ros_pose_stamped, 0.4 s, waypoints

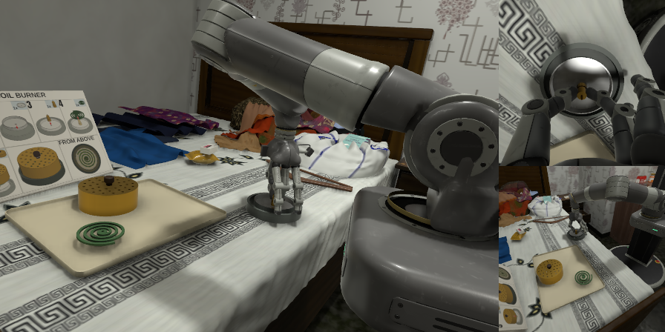R 377 -453 54, 0 0 -100, -59 81 0, 11, tips 0 -18 176, 30 95 176, 0 16 178, -30 95 176. Base. Camera 181 500 413, 28 -92 -28, -94 -32 12
pose: {position: {x: 0.3767, y: -0.4531, z: 0.0545}, orientation: {x: 0.311, y: -0.950, z: 0.000, w: 0.002}}
gripper: {position: 0.0112}
thumb: {thumb_x: 0.0000, thumb_y: -0.0185, thumb_z: 0.1756}
index: {index_x: 0.0303, index_y: 0.0948, index_z: 0.1764}
middle: {middle_x: 0.0000, middle_y: 0.0160, middle_z: 0.1781}
ring: {ring_x: -0.0303, ring_y: 0.0947, ring_z: 0.1762}
base: {forward: 0.0000, left: 0.0000, turn_left: 0.000}

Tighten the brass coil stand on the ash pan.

pose: {position: {x: 0.3763, y: -0.4536, z: 0.0551}, orientation: {x: -0.125, y: -0.992, z: -0.001, w: 0.001}}
gripper: {position: 0.0000}
thumb: {thumb_x: 0.0000, thumb_y: -0.0068, thumb_z: 0.1709}
index: {index_x: 0.0303, index_y: 0.0956, index_z: 0.1759}
middle: {middle_x: 0.0000, middle_y: -0.0012, middle_z: 0.1711}
ring: {ring_x: -0.0303, ring_y: 0.0943, ring_z: 0.1764}
base: {forward: 0.0001, left: 0.0000, turn_left: -0.001}
